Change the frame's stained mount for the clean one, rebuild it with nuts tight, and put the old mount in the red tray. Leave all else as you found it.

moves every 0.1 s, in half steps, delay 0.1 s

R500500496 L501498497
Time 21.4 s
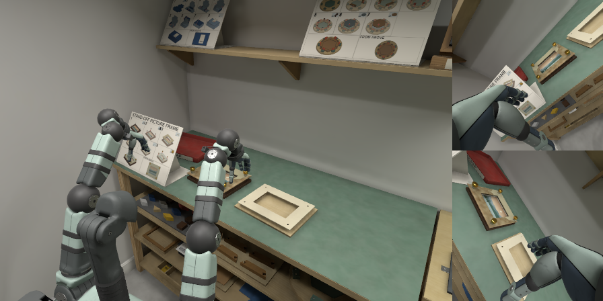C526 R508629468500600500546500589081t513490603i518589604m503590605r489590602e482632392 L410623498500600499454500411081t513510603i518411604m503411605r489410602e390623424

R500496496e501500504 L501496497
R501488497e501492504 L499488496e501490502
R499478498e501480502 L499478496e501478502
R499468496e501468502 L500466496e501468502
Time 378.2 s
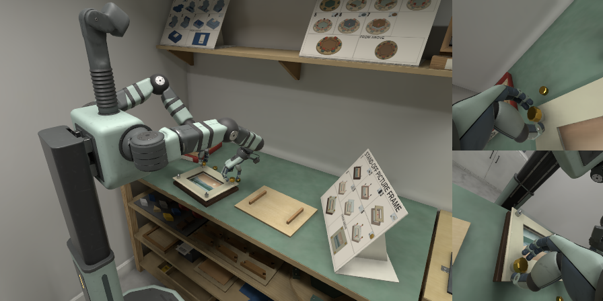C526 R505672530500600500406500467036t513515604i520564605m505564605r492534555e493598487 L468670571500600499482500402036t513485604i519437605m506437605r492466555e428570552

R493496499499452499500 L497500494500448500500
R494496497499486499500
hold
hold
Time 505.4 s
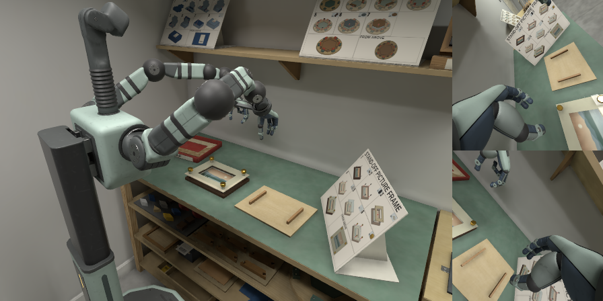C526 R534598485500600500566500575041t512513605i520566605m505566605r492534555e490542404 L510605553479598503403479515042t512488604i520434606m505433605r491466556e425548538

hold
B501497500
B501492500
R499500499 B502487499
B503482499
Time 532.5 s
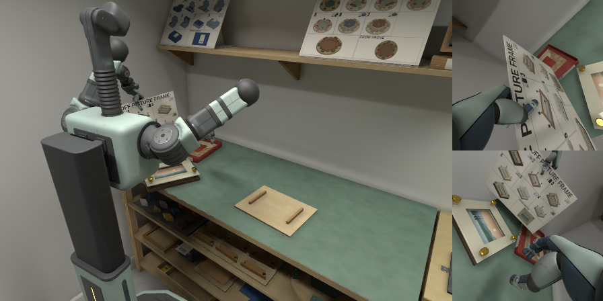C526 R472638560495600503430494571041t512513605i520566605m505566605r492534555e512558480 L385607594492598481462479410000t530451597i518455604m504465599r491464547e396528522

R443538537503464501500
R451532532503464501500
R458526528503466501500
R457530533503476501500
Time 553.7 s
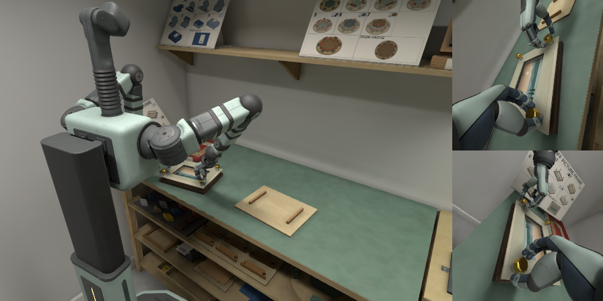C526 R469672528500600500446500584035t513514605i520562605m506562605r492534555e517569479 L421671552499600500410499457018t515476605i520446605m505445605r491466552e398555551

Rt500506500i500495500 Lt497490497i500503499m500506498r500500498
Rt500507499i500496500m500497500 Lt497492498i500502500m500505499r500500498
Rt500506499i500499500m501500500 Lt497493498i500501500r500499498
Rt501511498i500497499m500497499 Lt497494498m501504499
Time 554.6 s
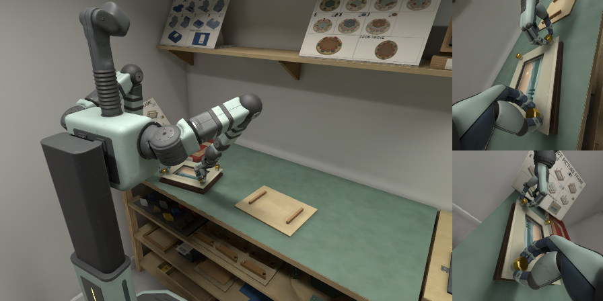C526 R469672528500600499446501584020t512521604i520555605m505553604r492534552e516568479 L421671552499600500410499457018t515476605i519446605m505445605r491466551e398555551

Rr500500498 L497502502
Rr500500498
Rr500500498 L497500502
R495502498r500500498 L495500503t497495499
Rr500501498
R494502497t504516496 L497500502t500497500i499501500
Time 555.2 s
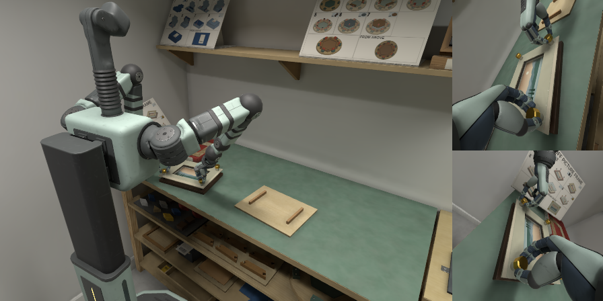C526 R469672528500600500446501584012t510527603i520552604m505552604r492534549e517569479 L420671552499600499410499457017t513475605i521446605m505446605r491466553e398555551

Rt503510498i499496499m500495499
Ri499496499m500496499r500501499 Lt500499500i499500500m501500500r500500501
Rt503509498 Lt500498499m500502500
Rt503506499i500497500m500497500 Li500501500m500502500
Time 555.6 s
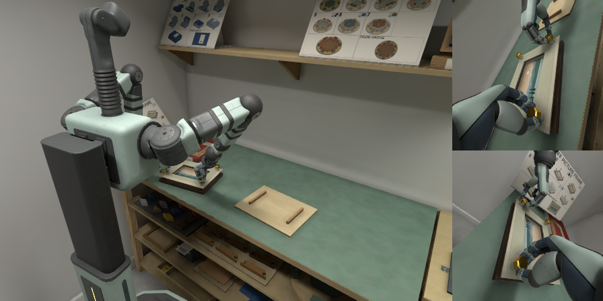C526 R469672528500600500446500584012t510527604i520552604m505552604r492535547e517569479 L420671552499600500410499457017t513475605i520446605m505446605r491466553e398555551

Rt503504499i500498500m500498500
Rt503503499i500499500m500499500r500500501 Lr500500501
Rt502503500i500501500m500501500r500500502 Lt499499500m500500499
Rt502503500i500499500m500499500r500499503 Lt499498500m500501500
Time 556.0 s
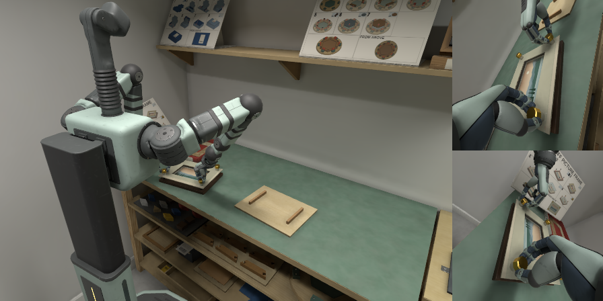C526 R469672528500600500446500584015t511525604i520552605m505552605r492536548e517569479 L420671553499600500410499457018t514476605i520446605m505446605r491466554e398555551

R496502497498512501500t502503500r500499503 L497500499500514500500t499497500m500501500
R496504497500532500500i499497500m500498500r500499503 L497500499501534497500t499497499
R496504497500546500500t502502500i499498500 L498500501501546497500t499496499m500503499
R495504496499550498500r500500502 L498502501499550498500t499497499m500501499
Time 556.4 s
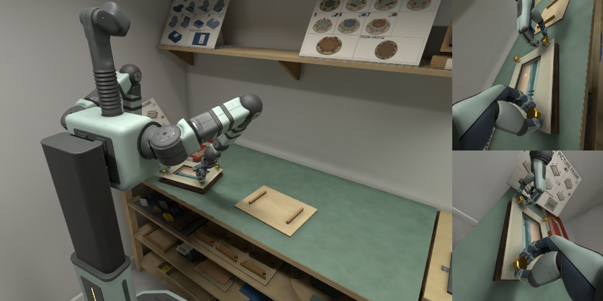C526 R469672528500600500460500592016t510524605i520553606m505552606r492534551e516569480 L420671552500600500404500472019t513477605i520446606m505445606r491466554e393556555

R495504496500538500500m501499499r500500502 L497502499500538500500t499496499m501503499
R498504497500518500500t503504499 L498500497500518500500
Lt501497500m500501500
Ri500498499 Lt501497500m500502500
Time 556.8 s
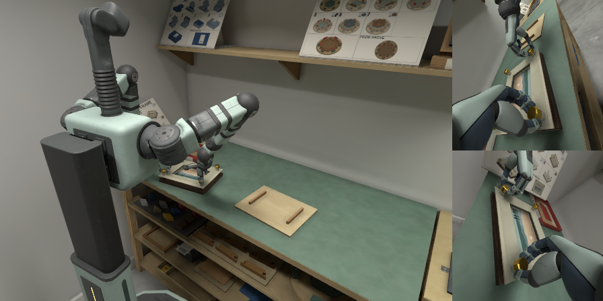C526 R469672528500600499481501598017t512523605i520553606m505553605r492534553e514568482 L420671553500600500400500494017t512476604i520446606m506447605r491466554e392557556

R499504498m500498500
hold
L499502498
Rt499502500i499501500m500501500 Lt501498499m500500499
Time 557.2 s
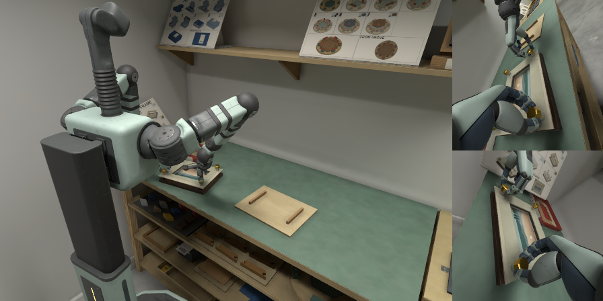C526 R468672528500600499481501598016t514523605i520552605m505553605r492534554e514568483 L420671553500600500400500494018t512476605i520445606m505447606r491466554e392557556

Rm500500499
Rm500499499 Lt500497499m500502499
Lt500498500i500501500m500500499
Rt500499499i500503500m500503500r500499501 Lt500501500i500498500m500497500
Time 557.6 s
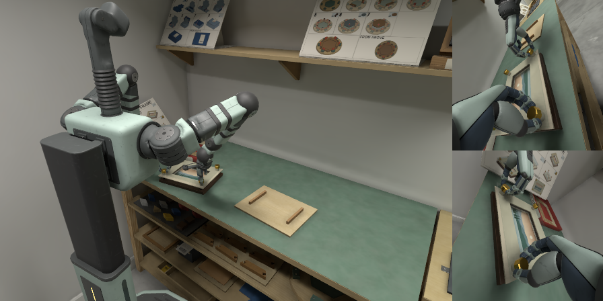C526 R469672528500600499481501598020t514521605i520554605m505554605r492534554e514568483 L420671553500600500400500494017t512476604i520446606m505446605r491466554e391557556

Rt499496499i500508500m500507500 L499500498t501507500i500493500m500492500r500500501
Rt499492499i500511500m500510500r500500502 Lt501509500i500490500m500490500
Rt499492500i500510500m500510500 Lt501509500i500491500m500492500
Rt500494500i500508500m500508500 Li500494500
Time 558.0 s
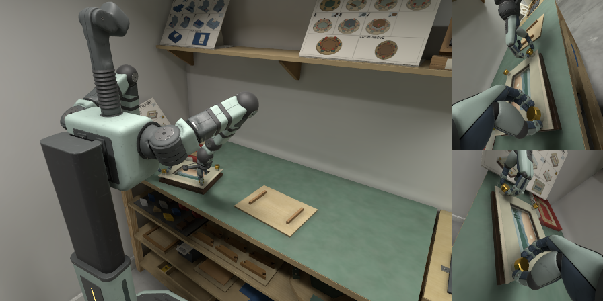C526 R469672528500600499481501598032t513517604i520562605m505561605r492534555e514569483 L420671552500600500400500494033t513483605i520438606m505438605r491466555e392557556

Rm500506500
Ri500501501m500502501 Lt500501500
hold
Rm500499500
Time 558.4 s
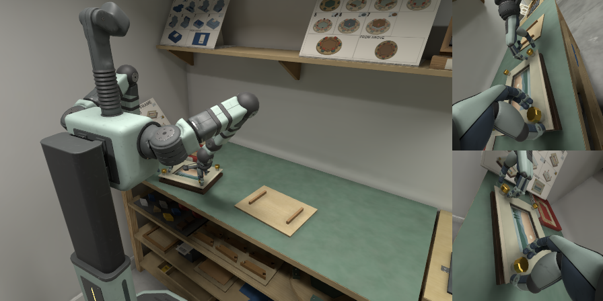C526 R469672528500600500481500598042t513513604i520567606m505567605r492534556e514569483 L420671553500600500400500494040t513487605i520434606m505435605r491466555e392557556

R499500498i500498500m500498500 L500496500
R501478502500498500500 L501474502500496500500
R505456509500494500500 L503452510500488500500
R516452537500484500500 L516452532500474500500
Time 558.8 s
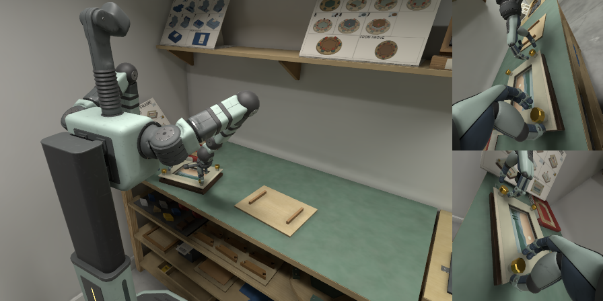C526 R470668529500600499479501598040t513513604i520565606m505566605r492534556e514564481 L421666554500600500401500490041t513487605i520434606m505435605r491466555e391551553

R530462566500476500500 L528464558500462500500
R541476585500472500500e493496508 L540480580500456500500
R544488590500474500500e491512521 L545490589500456500500
R540494583500476500500e489518529 L544494583502460499500
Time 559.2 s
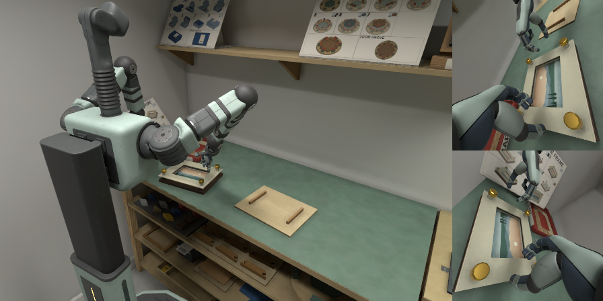C526 R479662548500600499459501591040t513513604i520565606m505565605r492534556e512562482 L430661572500600499410500457041t513487605i520434606m505435605r491466555e395547547

R533494571500480500500 L538492573502464499500
R527494556500484500500 L529492560502468499500
R521494546500486500500 L522494547502474499500
R515496535502488499500 L517496534502480499500
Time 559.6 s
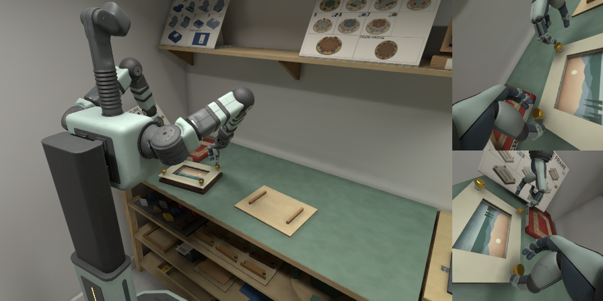C526 R484662559500600498449501586040t513513604i520565606m505565605r492534556e510565488 L436660584500600500420500440041t513487605i520434606m505435605r491466555e400549545

R510496526502492499500 L512498525500486500500
R505498513 L505498513
hold
hold
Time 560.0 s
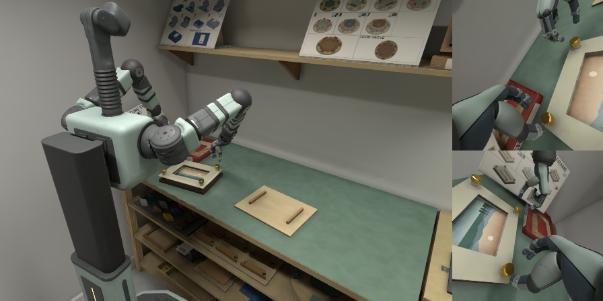C526 R486661563500600499446501584040t513513604i520565606m505565605r492534556e508567490 L438660587500600500424500435041t513487605i520434606m505435605r491466555e401550545

hold
hold
R499500498
hold
hold
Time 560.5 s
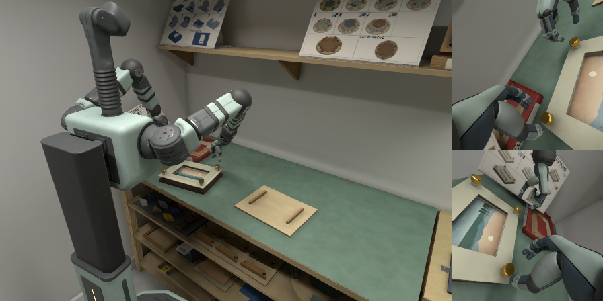C526 R486661563500600499446501584040t513513604i520565606m505565605r492534556e508567490 L438660587500600500424500435041t513487605i520434606m505435605r491466555e401550545

R500518496 L499520498500498500500
R502536495 L499538498
R503542496 L499544498
R502536499 L499538498502500499500
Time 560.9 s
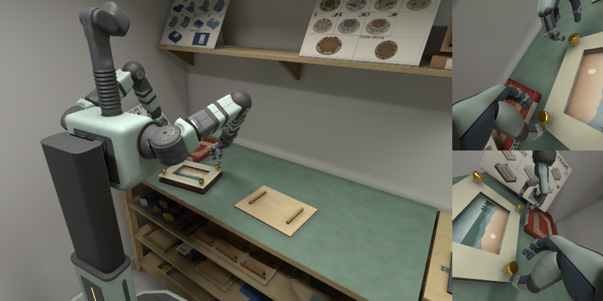C526 R487667563500600499446501584040t513513604i520565606m505565605r492534556e509571491 L438665587500600500424500435041t513487605i520434606m505435605r491466555e402555548

R498528497 L499530498
R498516497503500501500 L498520497
R496506497 L498508497
R498502497500500500500
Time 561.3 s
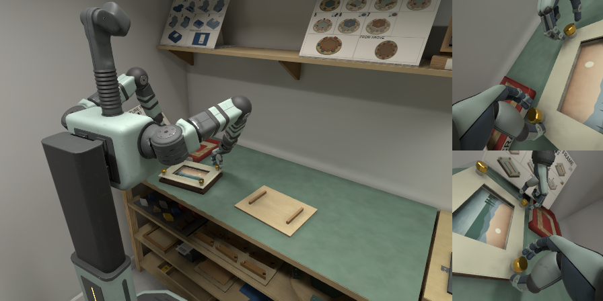C526 R487672562500600500446500584040t513513604i520565606m505565605r492534556e509574492 L438671587500600500424500434041t513487605i520434606m505435605r491466555e403559549

hold
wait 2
L497502499
R499502498 L499504498
hold
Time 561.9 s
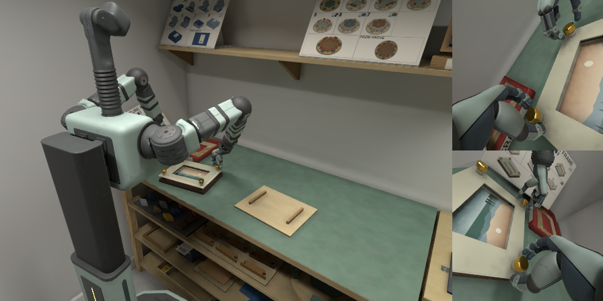C526 R487672562500600500446500584040t513513604i520565606m505565605r492534556e509575492 L438671587500600500424500434041t513487605i520434606m505435605r491466555e403559549

hold
R497502499
hold
hold
hold
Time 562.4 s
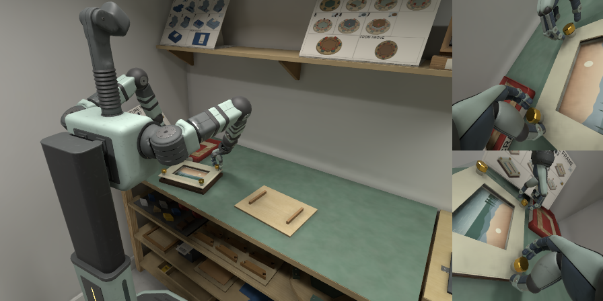C526 R487672563500600500446500584040t513513604i520565605m505565605r492534556e509575492 L438671587500600500424500435040t513487605i520434606m505435605r491466555e403559549

Rt500503500i500496500m500497500 L497502499t500496500i500504500m500503500
R499500498t500507500i500493500m500493500 Lt500493500i500507500m500507500
Rt500510500i500490500m500490500 L497500499t500490500i500510500m500510500
R497500499t500509500i500494500m500495500 L497500499t500495500i500506500m500505500
R497498499t500503500i500495500m500495500 L498500501t500496500i500506500m500505500
